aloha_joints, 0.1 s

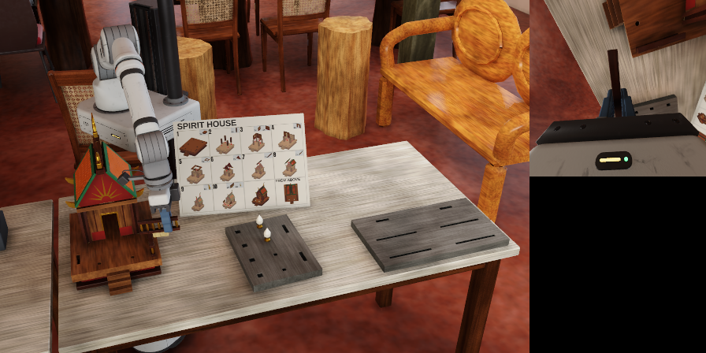R joints -59 59 60 4 57 105, 423 623 198, -1 9 -100, -75 -66 -5, 11. Torso joints 608. Base. Camera 1241 1605 1105, -66 -54 -52, -62 79 -2
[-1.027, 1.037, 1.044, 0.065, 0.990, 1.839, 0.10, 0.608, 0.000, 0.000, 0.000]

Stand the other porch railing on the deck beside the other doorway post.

[-0.979, 1.036, 1.045, 0.059, 0.981, 1.963, 0.00, 0.608, 0.000, 0.000, 0.000]
